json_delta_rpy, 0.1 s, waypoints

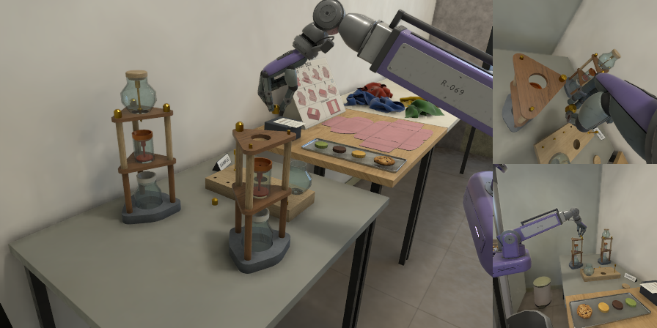R 604 -6 359, 0 0 -100, 94 33 0, 11, tips 15 33 122, 24 60 122, 6 60 123, -8 29 64, -17 31 56. Base. Camera 355 849 587, 32 -86 -40, -93 -36 2

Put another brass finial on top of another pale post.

{"arm": {"position": {"x": -2.7, "y": 78.8, "z": 15.3}, "rotation": {"roll": 0.4, "pitch": -0.3, "yaw": 7.1}, "grip": 0.00, "thumb": {"thumb_x": 0.6, "thumb_y": 10.5, "thumb_z": -3.3}, "index": {"index_x": -0.9, "index_y": -4.3, "index_z": -1.0}, "middle": {"middle_x": -0.3, "middle_y": -6.2, "middle_z": -2.8}, "ring": {"ring_x": -0.5, "ring_y": 0.2, "ring_z": -1.7}, "little": {"little_x": 0.9, "little_y": 0.2, "little_z": 1.5}}, "base": {"forward": 0.0, "left": -0.2, "turn_left": 0.0}}
